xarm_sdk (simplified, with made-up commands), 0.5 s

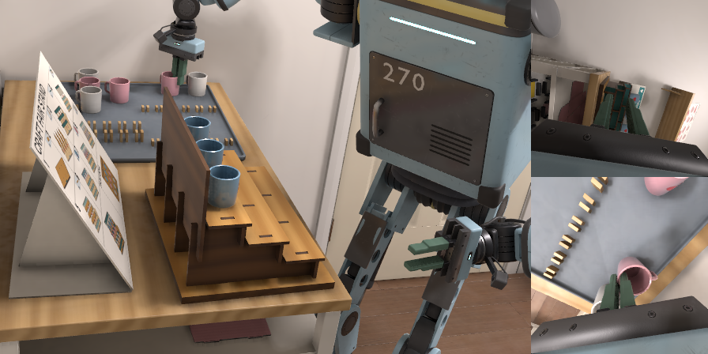R 23 -737 53, 1 -4 -100, 24 -97 5, 5. L 309 138 58, 90 -43 1, -1 0 100, 24. Base. Camera 1331 519 724, -72 -51 -46, -62 77 12
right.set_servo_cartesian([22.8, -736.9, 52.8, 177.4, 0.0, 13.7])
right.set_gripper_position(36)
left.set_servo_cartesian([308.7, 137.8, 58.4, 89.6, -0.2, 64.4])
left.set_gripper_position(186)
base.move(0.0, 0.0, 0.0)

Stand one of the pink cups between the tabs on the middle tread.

right.set_servo_cartesian([29.8, -729.3, 129.7, 177.5, -0.2, 13.0])
right.set_gripper_position(0)
